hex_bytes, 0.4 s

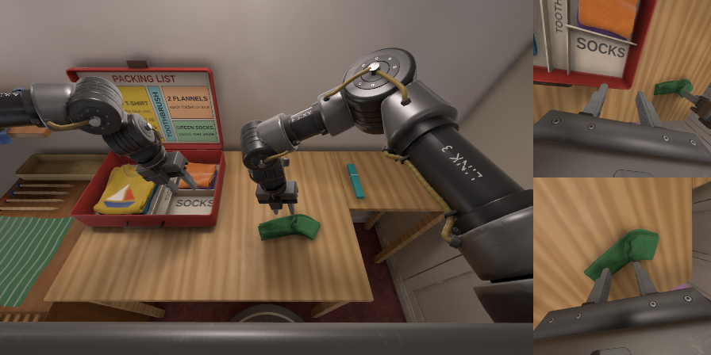R 54 584 327, 26 97 -4, 96 -26 -14, 40. L -242 500 358, 24 97 4, 97 -24 -1, 50. Base. Head 0 52. Camera 691, 0 79 62, 100 0 0

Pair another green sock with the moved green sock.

6FE64E8328AB84668091E8008008008008008008A8800800800800800
